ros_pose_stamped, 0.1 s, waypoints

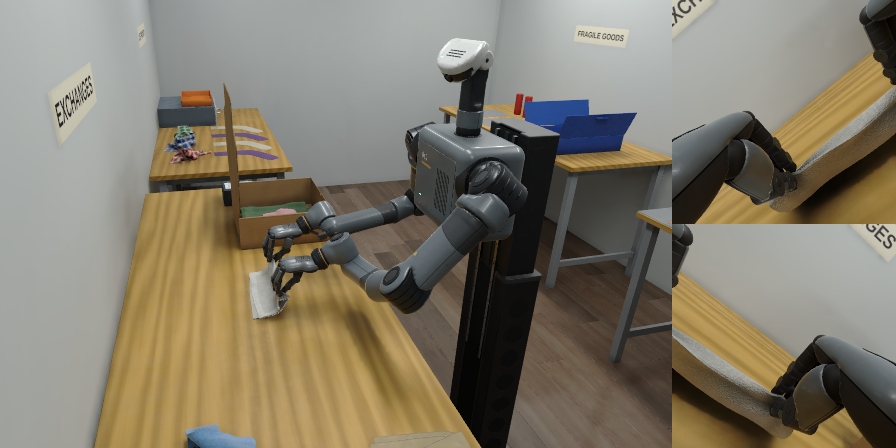R 524 -321 77, 44 2 -90, 90 0 44, 1, tips 17 31 123, 24 49 124, 6 48 125, -13 48 121. L 521 -131 75, 43 -4 -90, -90 8 -43, 0, tips 16 -35 124, 24 -51 125, 6 -50 125, -13 -48 121. Base. Camera 691 1153 860, -23 -88 -41, -97 25 1
right_pose: {position: {x: 0.5242, y: -0.3213, z: 0.0768}, orientation: {x: 0.685, y: 0.691, z: 0.169, w: 0.154}}
right_gripper: {position: 0.0006}
right_thumb: {thumb_x: 0.0167, thumb_y: 0.0312, thumb_z: 0.1231}
right_index: {index_x: 0.0236, index_y: 0.0491, index_z: 0.1245}
right_middle: {middle_x: 0.0056, middle_y: 0.0475, middle_z: 0.1246}
right_ring: {ring_x: -0.0126, ring_y: 0.0478, ring_z: 0.1212}
left_pose: {position: {x: 0.5212, y: -0.1309, z: 0.0752}, orientation: {x: -0.659, y: 0.718, z: -0.165, w: 0.150}}
left_gripper: {position: 0.0000}
left_thumb: {thumb_x: 0.0159, thumb_y: -0.0345, thumb_z: 0.1240}
left_index: {index_x: 0.0238, index_y: -0.0508, index_z: 0.1251}
left_middle: {middle_x: 0.0056, middle_y: -0.0501, middle_z: 0.1253}
left_ring: {ring_x: -0.0126, ring_y: -0.0479, ring_z: 0.1211}
base: {forward: 0.0000, left: 0.0000, turn_left: 0.000}

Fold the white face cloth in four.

right_pose: {position: {x: 0.4927, y: -0.3236, z: 0.0568}, orientation: {x: 0.687, y: 0.694, z: 0.161, w: 0.147}}
right_gripper: {position: 0.0000}
right_thumb: {thumb_x: 0.0207, thumb_y: 0.0638, thumb_z: 0.1088}
right_index: {index_x: 0.0215, index_y: 0.0281, index_z: 0.1137}
right_middle: {middle_x: 0.0056, middle_y: 0.0381, middle_z: 0.1187}
right_ring: {ring_x: -0.0122, ring_y: 0.0487, ring_z: 0.1205}
left_pose: {position: {x: 0.4896, y: -0.1332, z: 0.0552}, orientation: {x: -0.660, y: 0.720, z: -0.158, w: 0.145}}
left_thumb: {thumb_x: 0.0219, thumb_y: -0.0712, thumb_z: 0.1068}
left_index: {index_x: 0.0217, index_y: -0.0278, index_z: 0.1137}
left_middle: {middle_x: 0.0056, middle_y: -0.0394, middle_z: 0.1191}
left_ring: {ring_x: -0.0131, ring_y: -0.0484, ring_z: 0.1211}
base: {forward: 0.0000, left: 0.0000, turn_left: -0.001}
